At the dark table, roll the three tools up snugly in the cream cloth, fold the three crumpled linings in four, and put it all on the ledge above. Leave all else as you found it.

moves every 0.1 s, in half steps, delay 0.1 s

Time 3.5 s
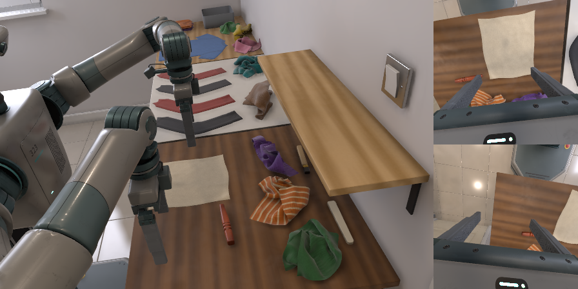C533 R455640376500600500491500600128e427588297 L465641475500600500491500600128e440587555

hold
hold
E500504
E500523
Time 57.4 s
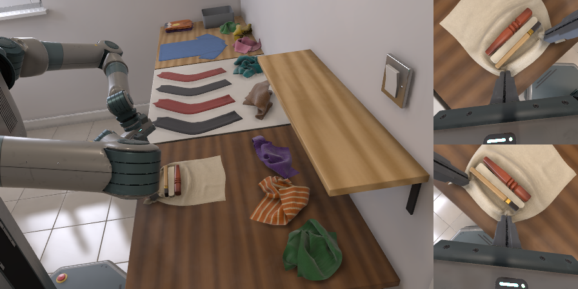C533 R429690461526594522564500423002e449596377 L426690497529594483450500414002e379611587

R507472495498498518500 L504472500499500516500
R509468493498498524500 L508468501500498522500
R514468495497500528500 L512468501499498528500
R516472495497500530500 L516472503497500532500
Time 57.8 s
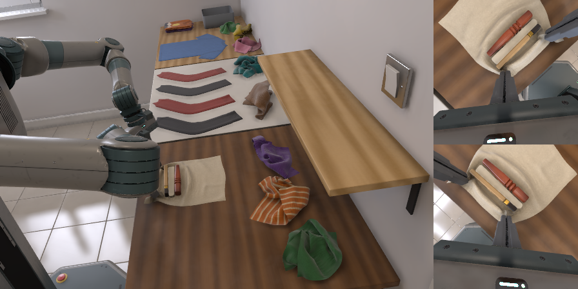C533 R430687460518596521564505424002e450591374 L427687498521596482450495414002e382608587

R522474498499500532500e502466478 L520474502497500532500
R524478500499500532500e501472484 L522478502497500532500
R526482500499500532500 L526482502497500532500
R528486501497500532500 L526486502497500532500
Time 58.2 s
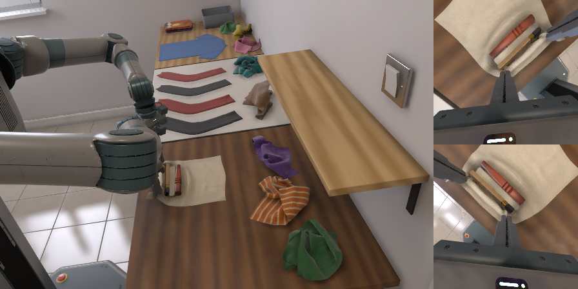C533 R433683460500598520563515423002e450585370 L430683498504598481452485414002e388604585

R528492501497500532500 L528490503497500532500
R528496501497500532500 L528494501497500532500
R526498500499500532500 L528496501497500532500
R526498500499500532500 L528498501499500532500
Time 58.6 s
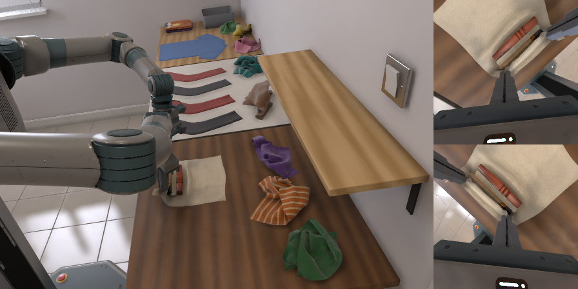C533 R438681461482597518559525423002e450586369 L435681499486597479456475414002e395602581

R526498500497500530500 L526500500499500530500
R524500500497500528500 L524500500499500528500e546504458
R522500500498500524500 L522500500498500524500e540504461
R516502499498500520500 L518500500498500518500e533504467
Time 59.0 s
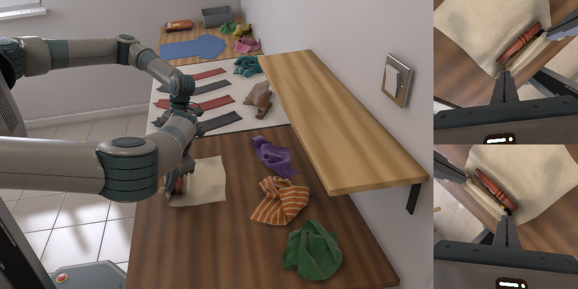C533 R443681461466592517554534423002e449591371 L440681499469592478461466414002e402603574

R512500499499500514500 L512500499499500514500e524504474
hold
R502500498
hold
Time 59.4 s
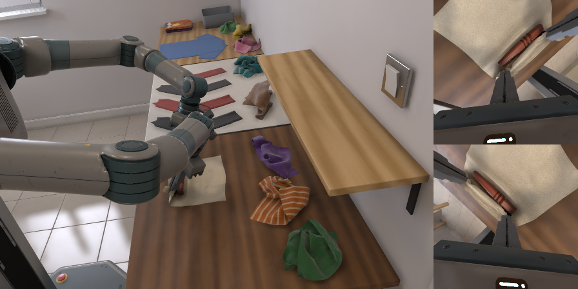C533 R446682461457589516550538422002e449594374 L442682499460589477464462415002e407604570

hold
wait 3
L500500500
hold
hold
